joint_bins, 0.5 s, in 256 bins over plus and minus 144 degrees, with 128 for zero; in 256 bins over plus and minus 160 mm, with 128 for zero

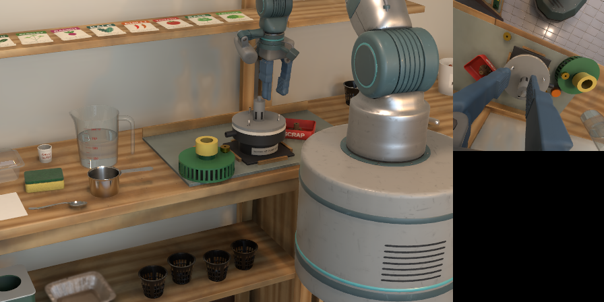R joints -11 45 98 0 34 -11, 608 114 191, 5 1 -100, -38 93 -1, 34. Torso joints 326. Base. Camera -1252 515 867, 90 -14 -41, -15 -99 2

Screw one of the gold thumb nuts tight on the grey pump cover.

133 132 133 129 120 109 96 128 128 128 128
